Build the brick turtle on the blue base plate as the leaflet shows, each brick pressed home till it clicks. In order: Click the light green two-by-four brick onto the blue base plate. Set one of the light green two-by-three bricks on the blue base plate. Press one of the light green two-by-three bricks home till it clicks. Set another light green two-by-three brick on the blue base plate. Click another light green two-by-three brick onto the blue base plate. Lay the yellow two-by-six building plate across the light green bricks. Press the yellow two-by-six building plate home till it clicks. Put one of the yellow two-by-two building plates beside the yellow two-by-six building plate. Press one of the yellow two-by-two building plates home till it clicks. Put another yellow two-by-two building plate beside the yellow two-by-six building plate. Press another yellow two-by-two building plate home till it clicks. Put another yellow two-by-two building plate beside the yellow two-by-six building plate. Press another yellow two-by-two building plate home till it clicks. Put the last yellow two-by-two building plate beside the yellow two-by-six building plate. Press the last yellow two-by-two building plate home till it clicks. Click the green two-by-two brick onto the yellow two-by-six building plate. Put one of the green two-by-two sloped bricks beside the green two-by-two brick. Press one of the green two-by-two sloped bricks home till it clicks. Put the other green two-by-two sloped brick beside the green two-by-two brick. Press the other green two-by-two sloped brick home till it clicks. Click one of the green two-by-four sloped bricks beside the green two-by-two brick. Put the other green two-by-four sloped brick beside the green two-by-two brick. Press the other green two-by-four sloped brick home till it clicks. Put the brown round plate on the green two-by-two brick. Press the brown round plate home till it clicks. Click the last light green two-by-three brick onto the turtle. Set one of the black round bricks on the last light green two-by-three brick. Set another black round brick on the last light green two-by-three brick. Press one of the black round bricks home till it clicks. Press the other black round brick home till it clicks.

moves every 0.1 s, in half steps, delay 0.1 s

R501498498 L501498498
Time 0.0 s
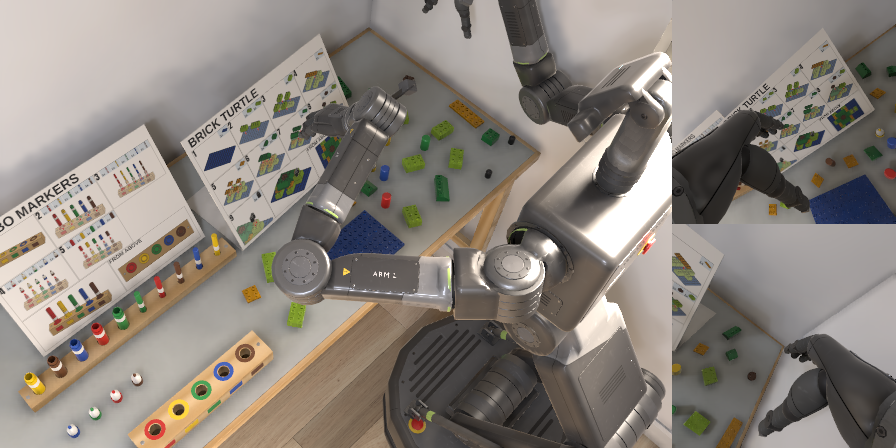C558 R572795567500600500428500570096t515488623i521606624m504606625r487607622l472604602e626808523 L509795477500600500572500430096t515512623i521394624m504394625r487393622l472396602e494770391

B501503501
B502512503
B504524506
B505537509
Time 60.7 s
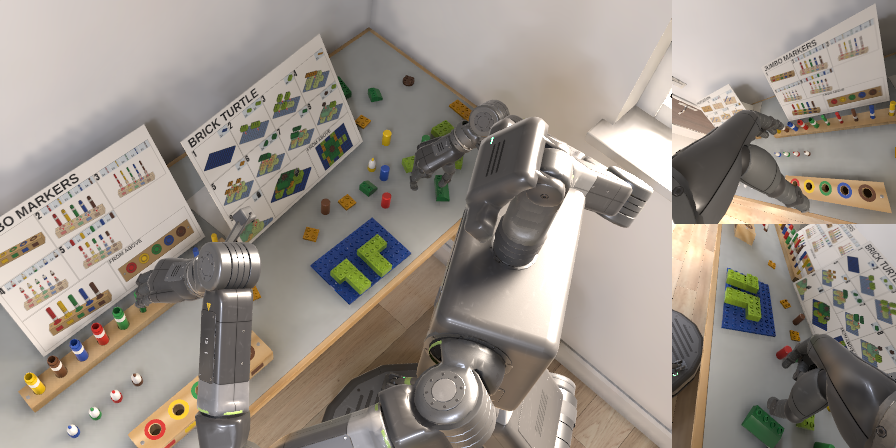C558 R568847496499600500401499489030t515515624i515578625m507544574r490540566l479539559e646797449 L444782386500600500595500468096t515512623i521394624m504394625r487393622l472396602e470775310

R570512610501536498500
R560514596501532498500
R548514576501526498500
R533512549501518498500
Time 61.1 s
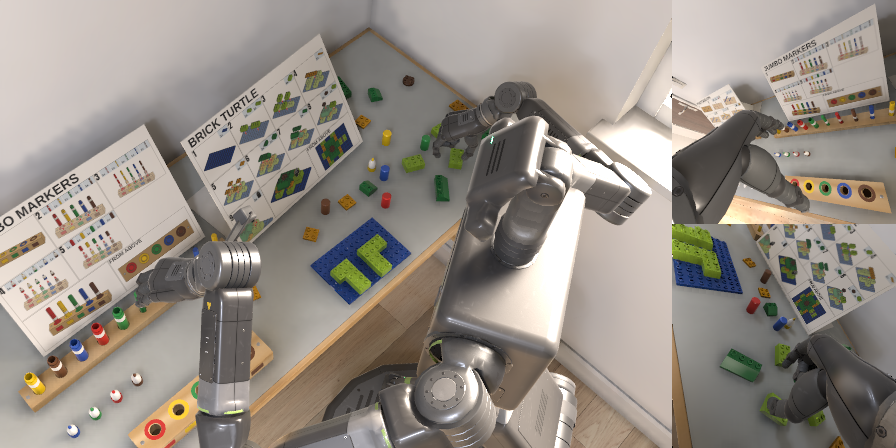C558 R581850517500600499401500513030t515515624i515578625m507544574r490540566l479539559e645797452 L444782386500600500595500468096t515512623i521394624m504394625r487393622l472396602e470775310

R515506524
hold
R496498498502500501500
R497498496
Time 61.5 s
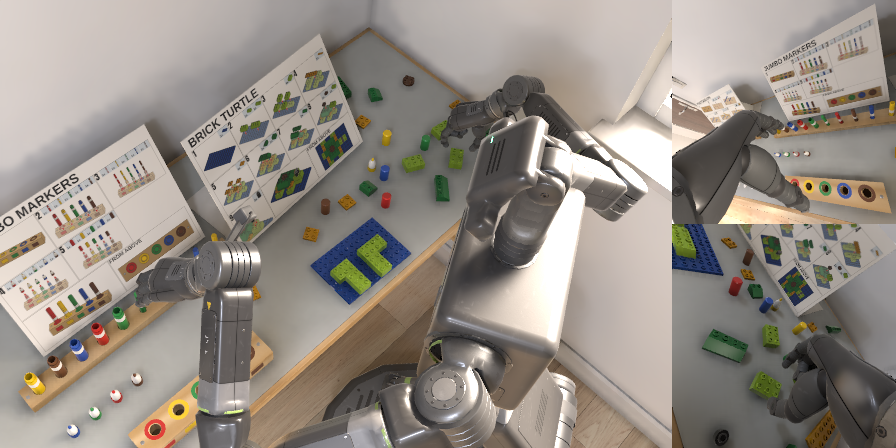C558 R585851522500600500402500518030t515515624i515578625m507544574r490540566l479539559e644797453 L444782386500600500595500468096t515512623i521394624m504394625r487393622l472396602e470775310

hold
R496502498t500503500i500497500
R498528499t500505500i500495500
R499554497
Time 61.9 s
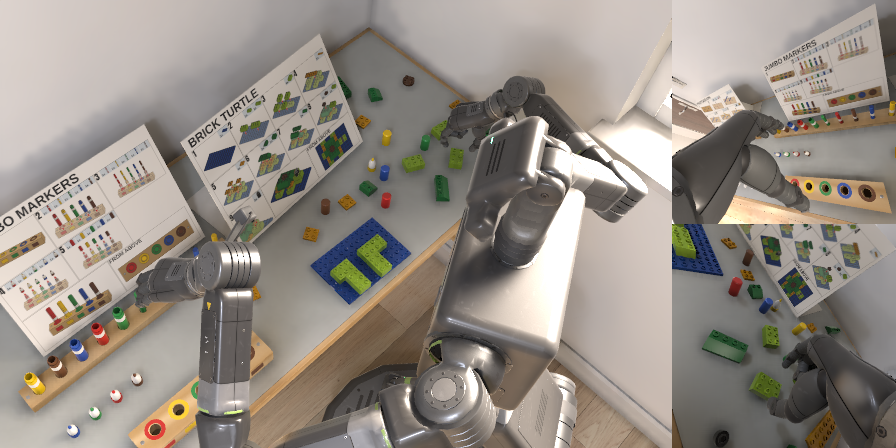C558 R585851522500600500402500519030t515516624i515578625m507544574r490540566l479539559e644798453 L444782386500600500595500468096t515512623i521394624m504394625r487393622l472396602e470775310

R501554498t500504500i500496500
R498534499t500504500i500496500
R498514499i500496500
Rt500504500i500496500
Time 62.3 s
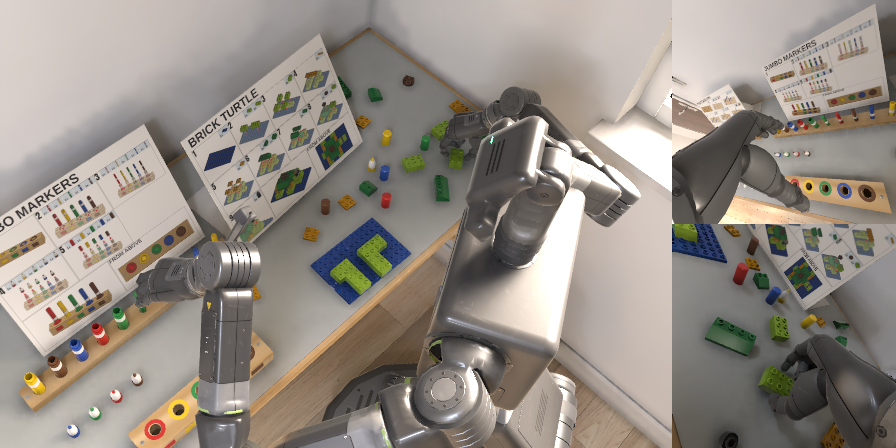C558 R585861522500600500402500518021t515522624i515571625m507544574r490540566l479539559e642801452 L444782386500600500595500468096t515512623i521394624m504394625r487393622l472396602e470775310

Rt500504500i500496500
Rt500504500i500496500
Rt499500500i500499500
Rt501511497i502489497m500500498r500500499l500500499
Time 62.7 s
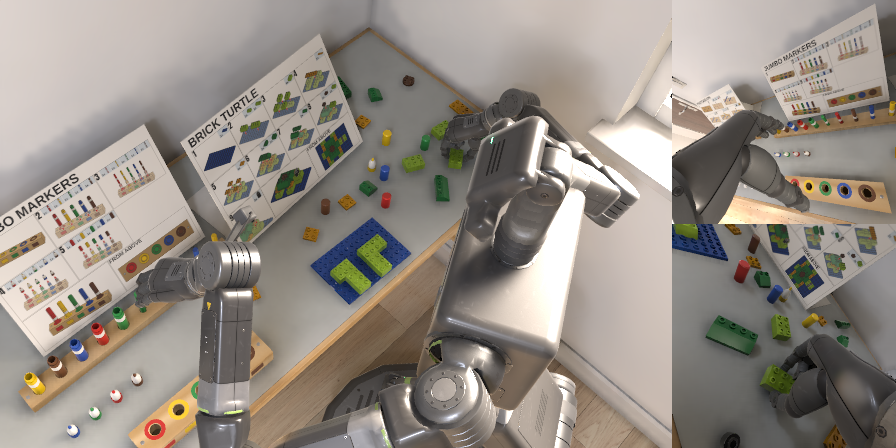C558 R585861522500600500402500518017t515524625i515569626m507544574r490540566l479539559e642801452 L444782386500600500595500468096t515512623i521394624m504394625r487393622l472396602e470775310

Rt502522493i503478493m500500497r500500497l500500498
Rt503530489i504471489m500500497l501500497
R498498499m500500497r500500497
Rt503529489i505471488m500500497r500500497l501501497
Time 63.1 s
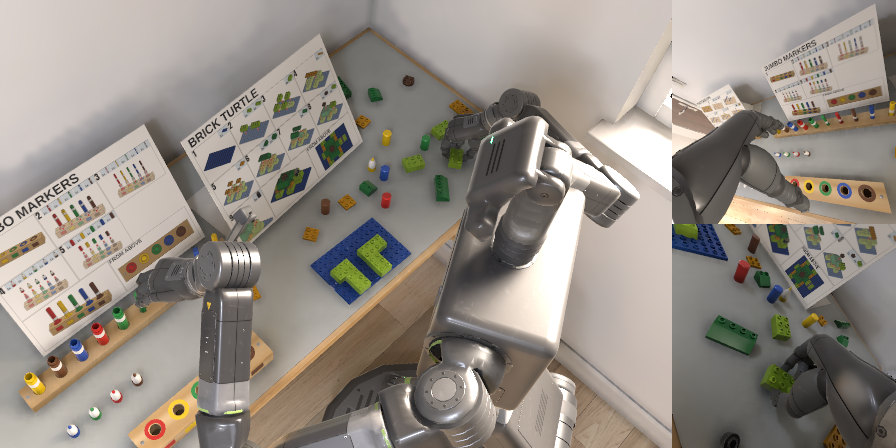C558 R585861522500600500402500518014t515527624i515567625m507544572r490540563l479539557e642801452 L444782386500600500595500468096t515512623i521394624m504394625r487393622l472396602e470775310

Rm500500497
Ri504470488m500500497r500500497l500500498
Rt507527490m500500497r500500497l500500498
Rt512527490i493471487m500500497l500500498
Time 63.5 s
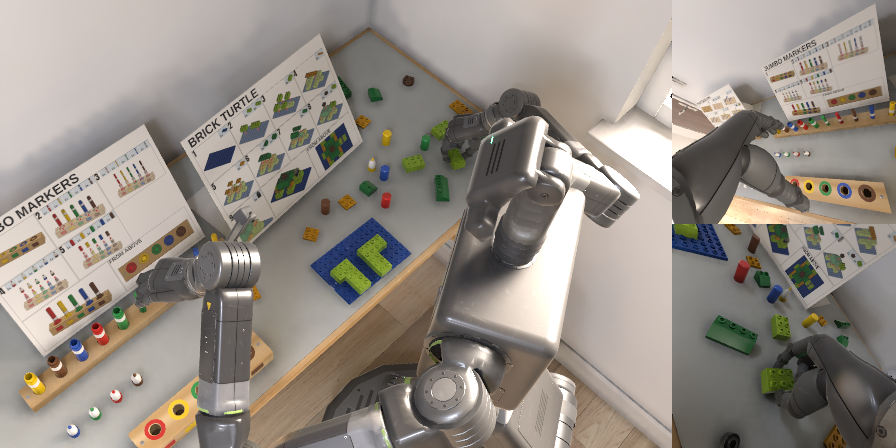C558 R585861522500600500402500518012t509529623i522567625m507544567r491540559l479540554e642801452 L444782386500600500595500468096t515512623i521394624m504394625r487393622l472396602e470775310

hold
Rt510529490i501471488m500500497r499501498l500501498
R498494499
R498478499
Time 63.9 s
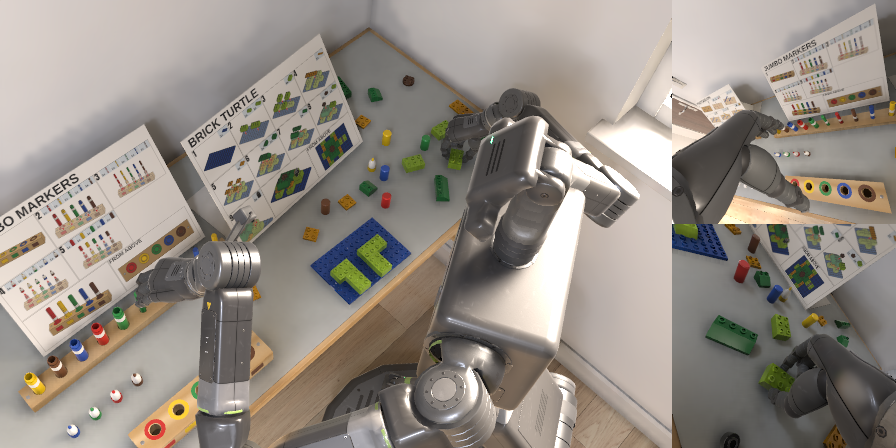C558 R585861522500600500402500519014t519527624i521567625m507544564r490541557l479541551e642801452 L444782386500600500595500468096t515512623i521394624m504394625r487393622l472396602e470775310

R496460495500498500500
R477448479500490500500i498470487m500501499r500502499l500501500
R455446458500482500500
R432450436500474500500
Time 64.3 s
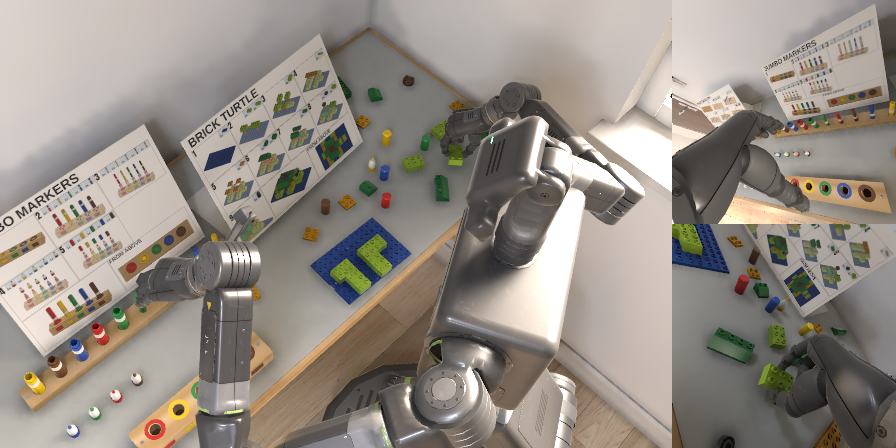C558 R581852518499600500401499512014t519527624i515566625m507545563r490542556l478542551e644798452 L444782386500600500595500468096t515512623i521394624m504394625r487393622l472396602e470775310

R417458422500470500500i505472489
R409468415500468500500
R406478413500468500500t500529489
R407486411500468500500
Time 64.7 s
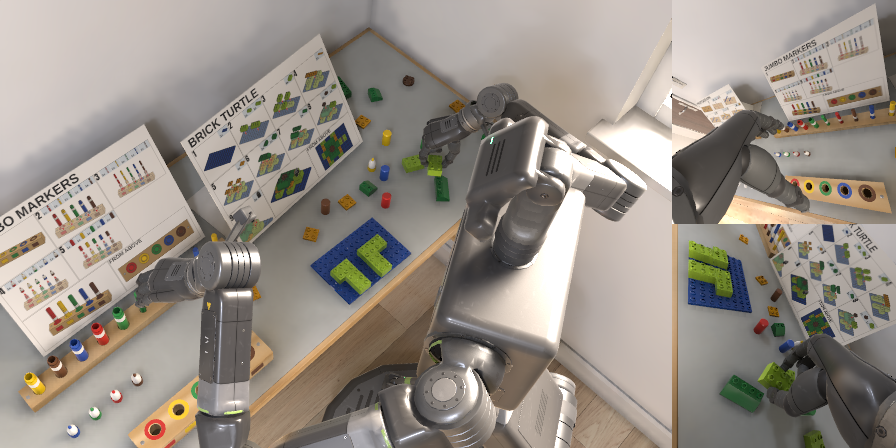C558 R564846502500600501400500491014t521527624i518567625m507545563r490543556l478542551e643798455 L444782386500600500595500468096t515512623i521394624m504394625r487393622l472396602e470775310

R407492411499468502500
R406498413497468501500
R404502412497466501500
R406506413500466500500
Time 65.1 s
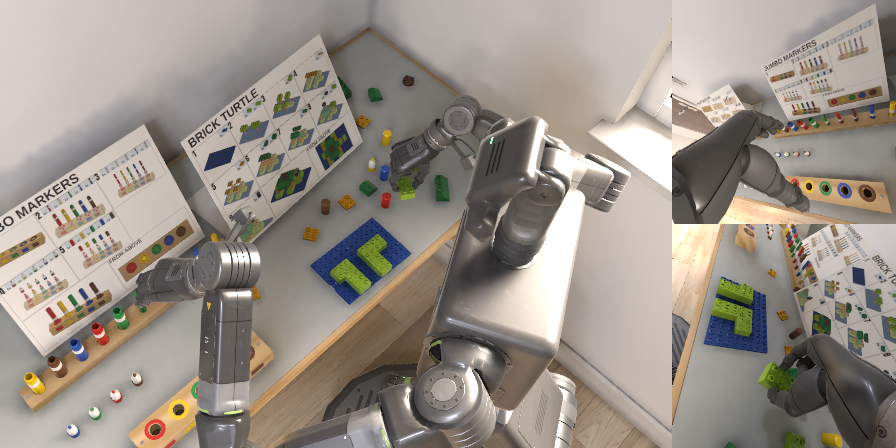C558 R545845484500600500405500469014t520527624i518567625m507545563r490543556l478542551e636802463 L444782386500600500595500468096t515512623i521394624m504394625r487393622l472396602e470775310

R408510412499468502500e434538539
R413516417499470502500
R422520426499474502500
R436522441499478502500
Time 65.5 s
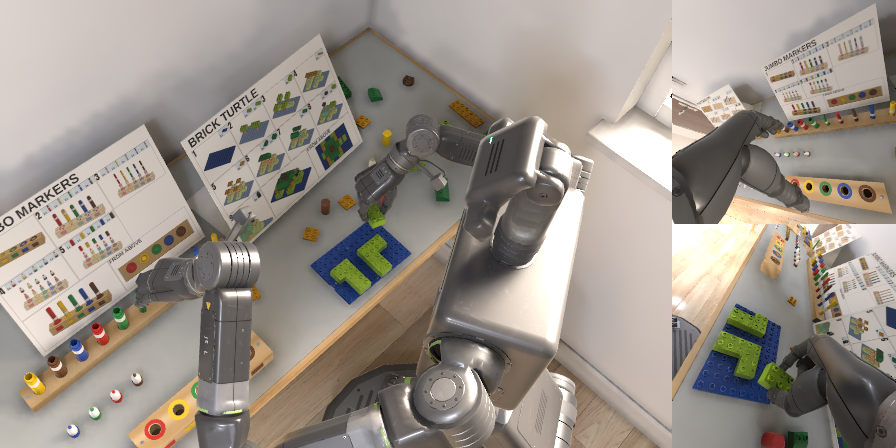C558 R530848470500600500413500451014t520527624i518567625m507545563r490543556l478542551e626807469 L444783386500600500595500468096t515512623i521394624m504394625r487393622l472396602e470775310

R454522455499482502500t500529489i502471488
R475514475
hold
hold
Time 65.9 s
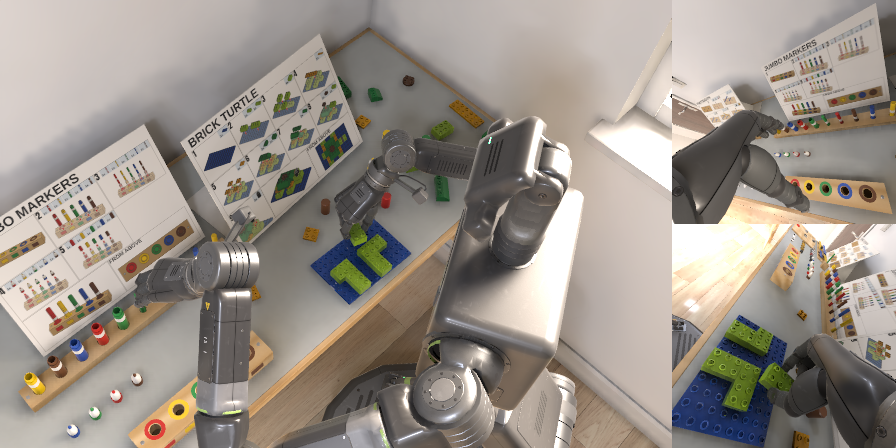C558 R521852462499600500418499442014t519527624i515567625m507545563r490543556l478542551e616812472 L444783386500600500595500468096t515512623i521394624m504394625r487393622l472396602e470775310

R501498498500500500500
hold
Rt499529489
R500498500502494501500
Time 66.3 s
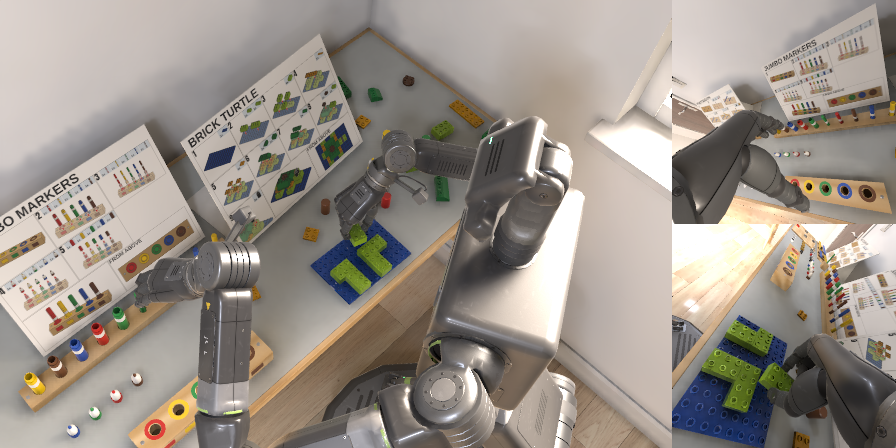C558 R521852462499600500418499442014t519527624i515567625m507545563r490543556l478542551e616812472 L444782386500600500595500468096t515512623i521394624m504394625r487393622l472396602e470775310

R500498500502482501500
R498498499504470500500
R497500501504462500500e473492533
R497500501504468500500
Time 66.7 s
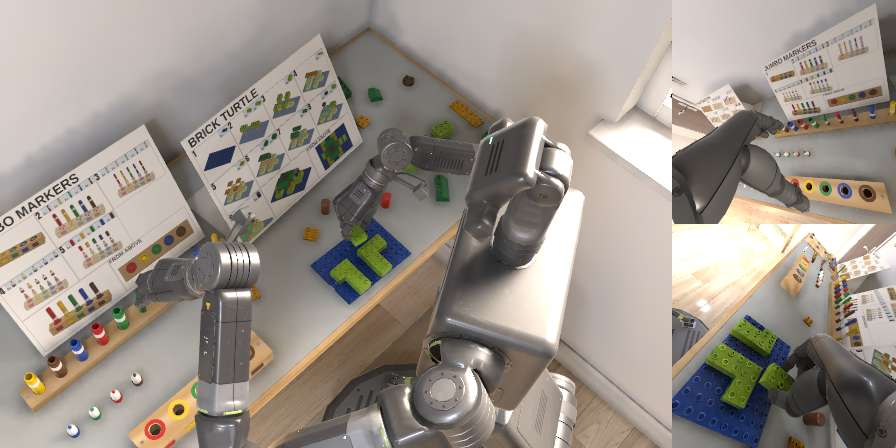C558 R521852462499600502430500429014t518527624i515567625m507545563r490543556l478542551e613811477 L444783386500600500595500468096t515512623i521394624m504394625r487393622l472396602e470775310

Rt499529489
hold
R501498498500500500500
hold
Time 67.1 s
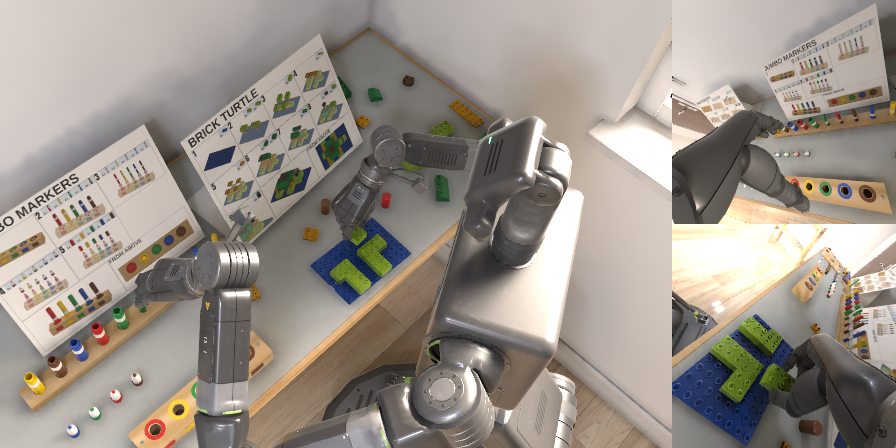C558 R521852462498600503435501424014t515527624i515567625m507545563r490543556l478542551e611810478 L444783386500600500595500468096t515512623i521394624m504394625r487393622l472396602e470775310

hold
hold
R501518498498514499500
R502536496497526496500
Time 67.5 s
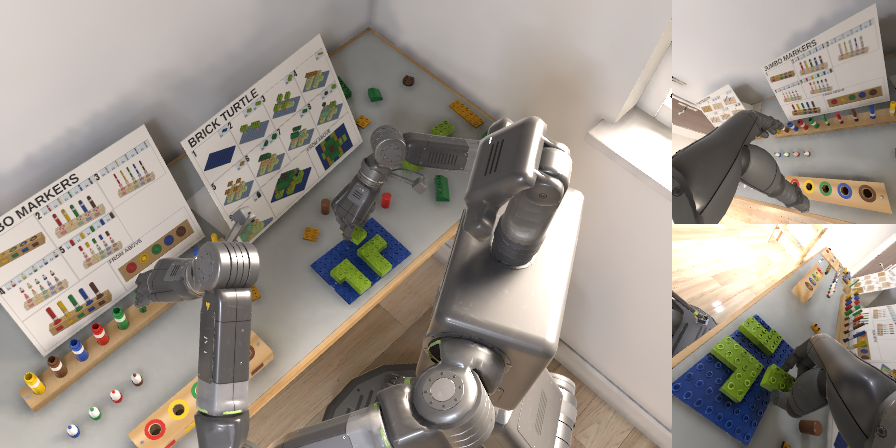C558 R521853462499600502433501425014t515527624i515567625m507545563r490543556l478542551e612811478 L444783386500600500595500468096t515512623i521394624m504394625r487393622l472396602e470775310

R503536495497524496500
R503520495498510499500
R502510496
R501506498
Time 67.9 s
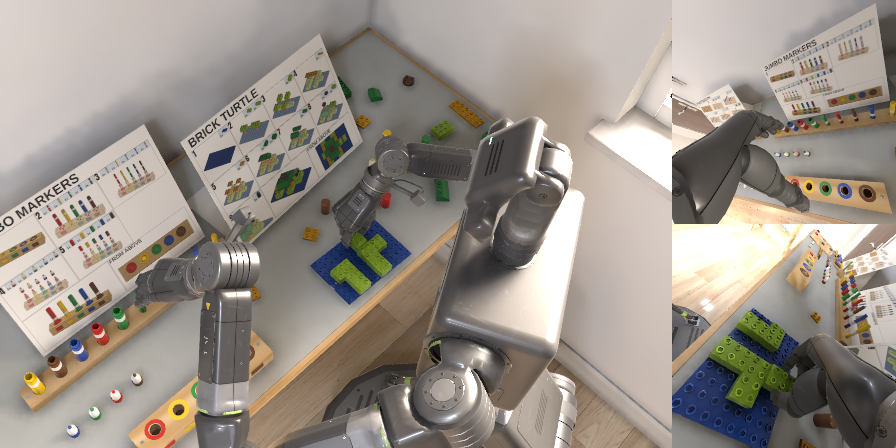C558 R522859461500600501426501433014t515527624i515567625m507545563r490543556l478542551e614813473 L444782386500600500595500468096t515512623i521394624m504394625r487393622l472396602e470775310

R502502501500496500500
R504500502
R500500500500502500500
R497500496500508500500
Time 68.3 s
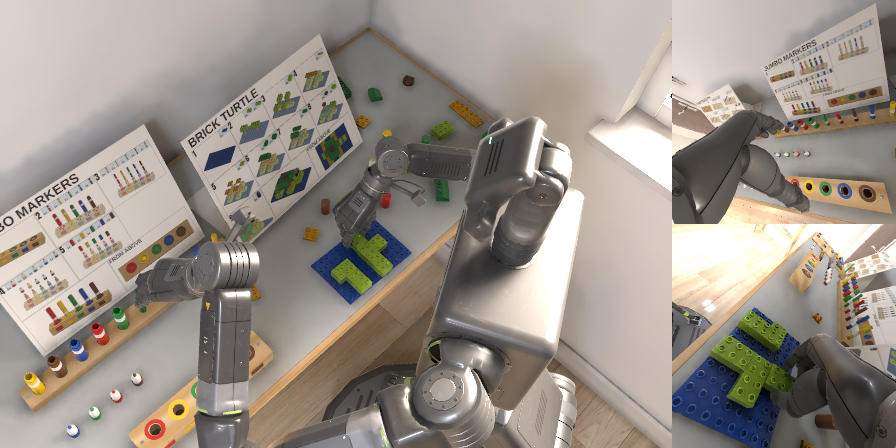C558 R522859462500600501427501432014t515527624i515567625m507545563r490543556l478542551e614812474 L444783386500600500595500468096t515512623i521394624m504394625r487393622l472396602e470775310

R496500495500502500500
R496500495500494500500
R498500499
R502502501500500500500
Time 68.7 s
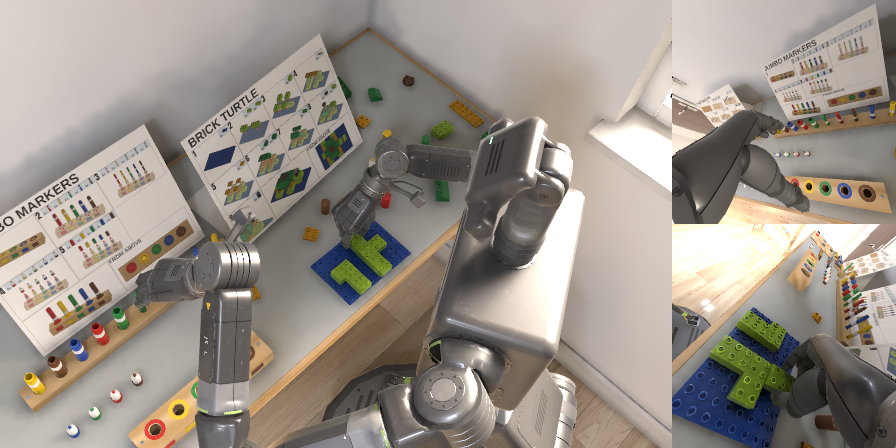C558 R521859461500600501427501432014t515527624i515567625m507545563r490543556l478542551e613813474 L444782386500600500595500468096t515512623i521394624m504394625r487393622l472396602e470775310

R504510502
R502520501
R502528501
R502530501
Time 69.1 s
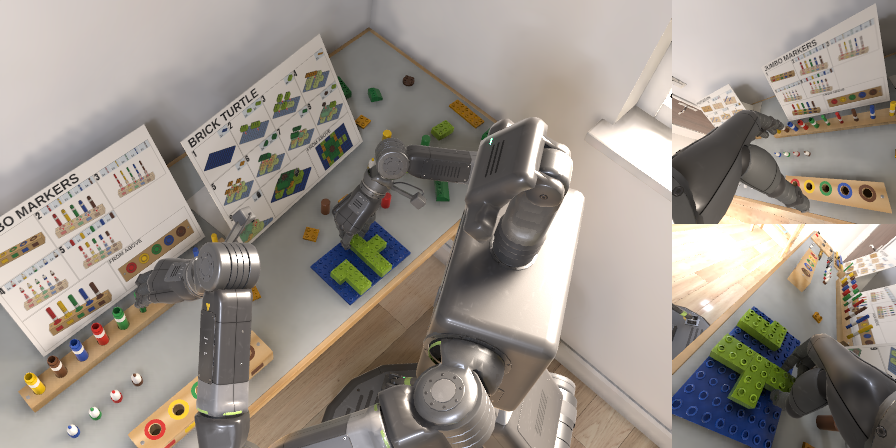C558 R521860461499600501426500432014t515527624i515567625m507545563r490543556l478542551e614813473 L444782386500600500595500468096t515512623i521394624m504394625r487393622l472396602e470775310

R502530501
R503528504
R503514504499502497500
R503500504
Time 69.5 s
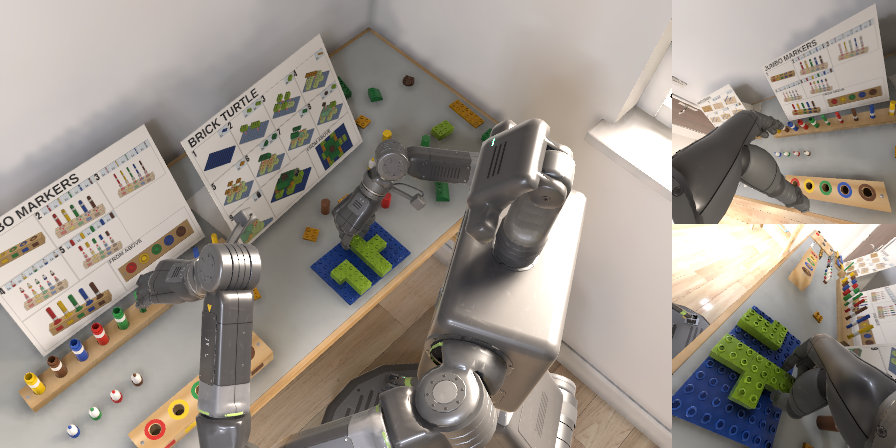C558 R521860461500600501426501433014t514526624i515566625m507545563r490543556l478542551e613813473 L444783385500600500595500468096t515512623i521394624m504394625r487393622l472396602e470775310

R501498503
hold
hold
hold
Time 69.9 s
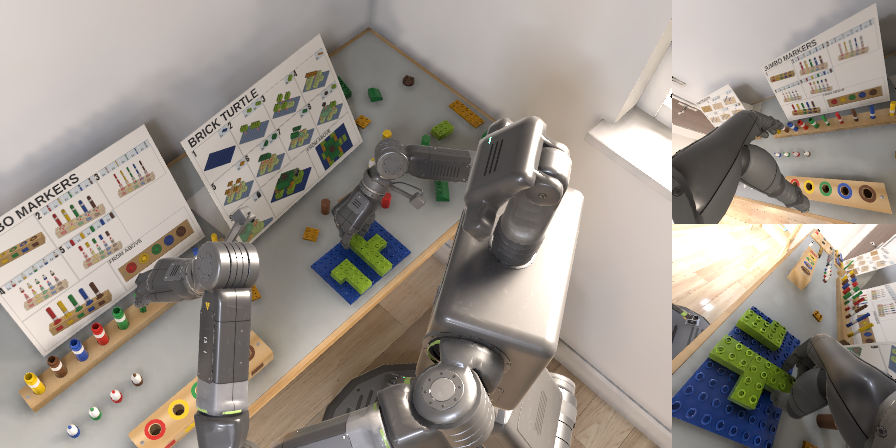C558 R521860461500600501426501433014t514526624i515566625m507545563r490543556l478542551e613813474 L444783386500600500595500468096t515512623i521394624m504394625r487393622l472396602e470775310

hold
R501498498t502516496i502485496
Rt500501500i500500501
R500498500t500499500i500501500
R500498500t500499500i500501500
Rt500498499i500501499e499504493
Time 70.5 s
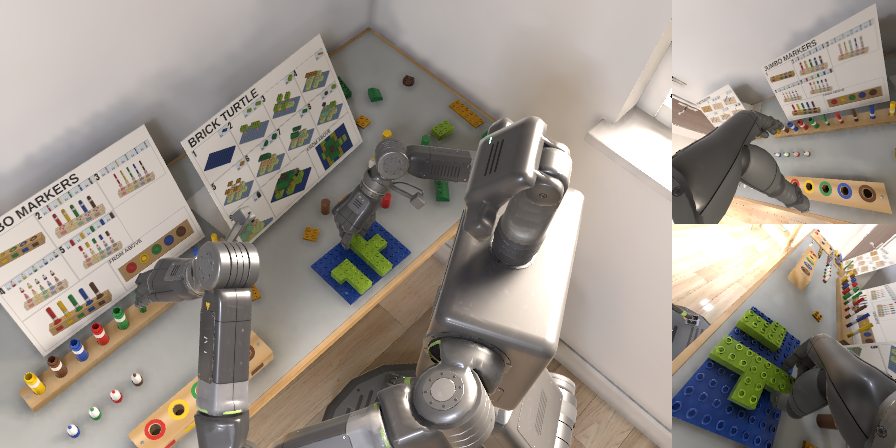C558 R522860461500600501426501433017t514524624i515568625m507545563r490543556l478542551e614812474 L444782386500600500595500468096t515512623i521394624m504394625r487393622l472396602e470775310

Rt500498500i500502500
Rt500494500i500506500m500499504r500500503l501498502
Rt501496500m500498507r500499504l501498503
Rt501497500i500503500m499499508r500498507l500498505
